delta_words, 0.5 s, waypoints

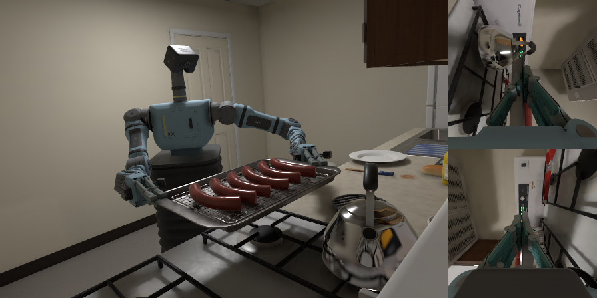R -190 248 678, 61 -1 -79, 1 100 -1, 4. L 263 244 838, 0 -2 -100, -1 -100 2, 3. Camera 432, -2 20 98, 100 9 0

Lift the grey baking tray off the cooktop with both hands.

R right 60 down 69 away 57 ccw 12 close 4 L right 62 down 67 away 47 tipaway 0 close 3
